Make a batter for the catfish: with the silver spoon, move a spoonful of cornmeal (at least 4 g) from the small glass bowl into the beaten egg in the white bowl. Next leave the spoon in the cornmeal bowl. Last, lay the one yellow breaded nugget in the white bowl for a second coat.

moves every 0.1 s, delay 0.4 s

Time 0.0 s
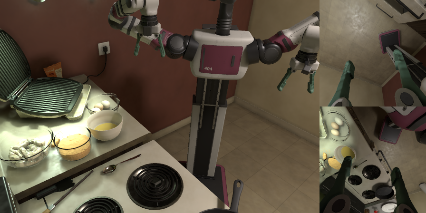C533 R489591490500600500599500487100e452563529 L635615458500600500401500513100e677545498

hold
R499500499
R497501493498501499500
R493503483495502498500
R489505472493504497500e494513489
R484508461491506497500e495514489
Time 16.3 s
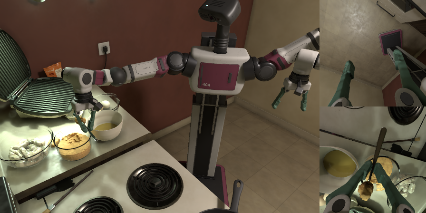C533 R428650438499598482422488438006e450619498 L635636458500600501401500514100e677567498

R516498513501504490500
R511497506498503487500
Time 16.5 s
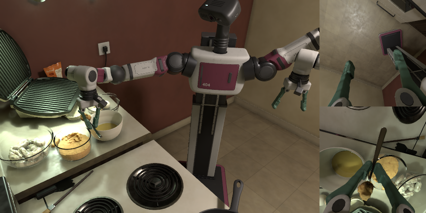C533 R432649443500599483420490441006e448619504 L635636458500600501401500514100e677567498

R507496500495503485500
R504496496493502485500
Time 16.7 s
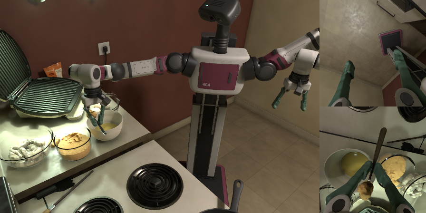C533 R437649448504599485417495444006e447618509 L635636458500600501401500514100e677567498

R502496495492502485500
R502496495492502484500
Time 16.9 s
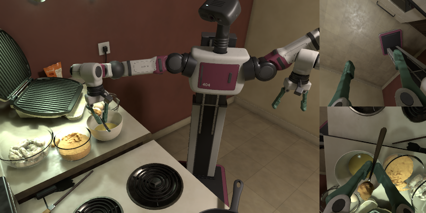C533 R441649451510598486415501447006e447617513 L635636458500600501401500513100e677567498

R502496495492502484500
R501496495492502484500
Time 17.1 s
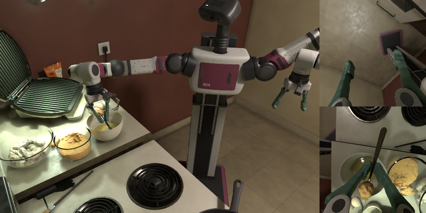C533 R442648451521596482415509448006e446617514 L635636458500600500401500513100e677567498

R500496496492502484500
R498496497491503485500
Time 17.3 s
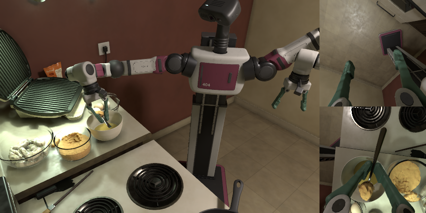C533 R443647450532592476416516449006e446617515 L635636458500600500401500514100e677567498

R497496498491503485500
R497495500491503485500
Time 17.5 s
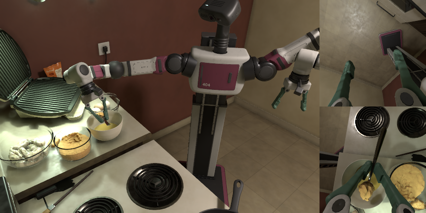C533 R443646449543585469417523449006e447619515 L635636458500600500401500514100e677567498

R497495500490503486500
R496495500490503486500
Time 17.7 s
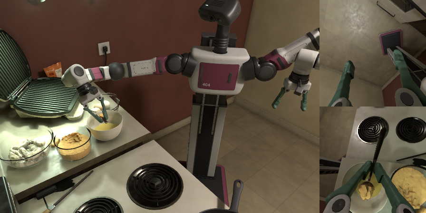C533 R443645448553577464420530448006e447621514 L635636458500600500401500514100e677567498

R495496500490503485500
R496498501491503486500
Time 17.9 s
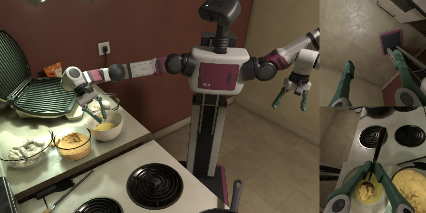C533 R442644448560567457423536448006e447623515 L635636458500600500401500514100e677567498

R497498501492502488500
R497498501494501491500
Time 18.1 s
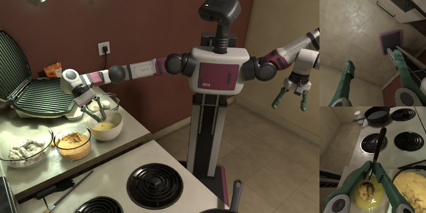C533 R442643448566557451425540447006e447625515 L635636458500600500401500514100e677567498

R499499500496501495500
hold
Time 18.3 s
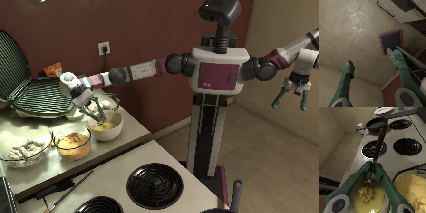C533 R440642448570545445429544445006e448628514 L635636458500600500401500514100e677567498

R500500500500500499500
hold
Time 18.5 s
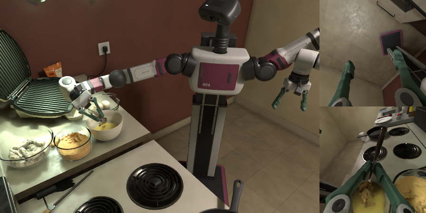C533 R439642448573534441432547443006e449630513 L635636458500600500401500514100e677567498

hold
hold
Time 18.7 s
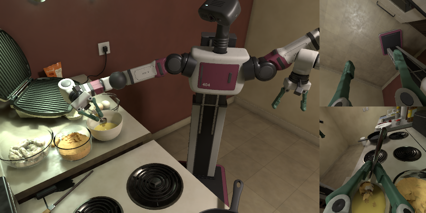C533 R439642448574529439434548442006e449632513 L635636458500600500401500514100e677567498

hold
hold
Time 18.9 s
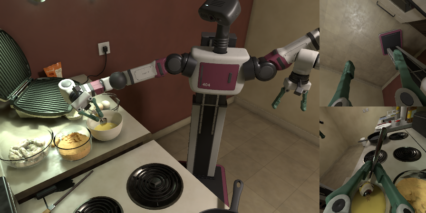C533 R439642448574528439434548442006e449632512 L635636458500600500401500514100e677567498

R498497499502502501500
R495495498504504502500
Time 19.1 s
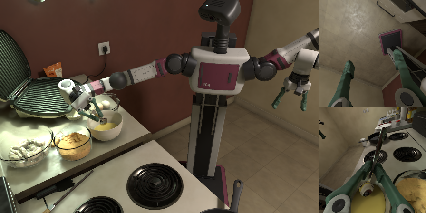C533 R439642448574528439435549442006e449632512 L635636458500600500401500514100e677567498

R491491496506506503500
R487488493508509504500
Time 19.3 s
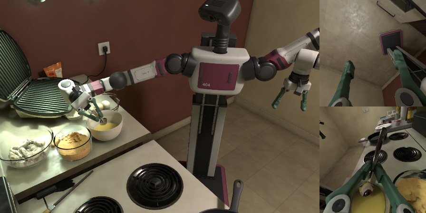C533 R439642448574528439434549442006e449632512 L635636458500600500401500514100e677567498

R484486492510511505500
R483486492511512506500
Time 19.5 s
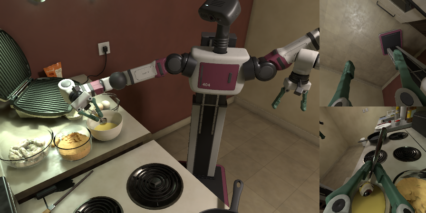C533 R438641448573529439434549443006e449631512 L635636458500600500401500514100e677567498

R482488491511511508500
R482492490510510509500
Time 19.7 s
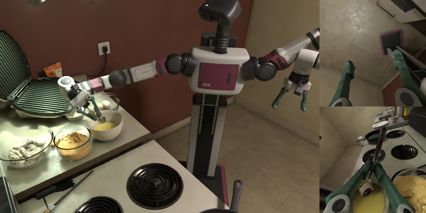C533 R437640447570534437430550449006e448629513 L635636458500600500401500514100e677567498

R483497489509509511500
R483502488508507513500
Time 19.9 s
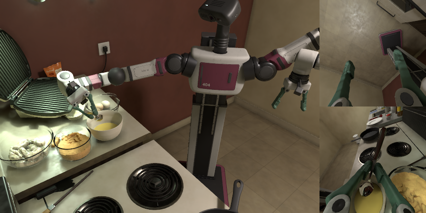C533 R433637445564541435425551458006e448625513 L635636458500600500401500514100e677567498

R483510488507506514500
R483519487507506514500
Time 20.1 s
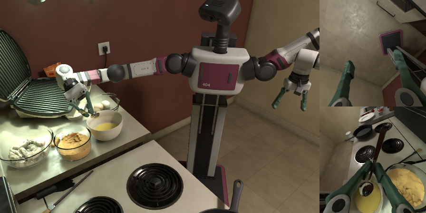C533 R429634443555550433419549469006e447621511 L635636458500600500401500514100e677567498

R483528486507505513500
R484534486507504512500
